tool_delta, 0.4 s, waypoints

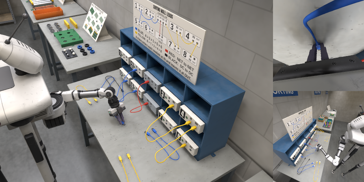R -99 1158 1124, 34 88 -33, 70 0 71, 14. Base. Camera 1173, 0 62 78, 100 0 0

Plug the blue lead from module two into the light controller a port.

R426500363500500500486 B500500500
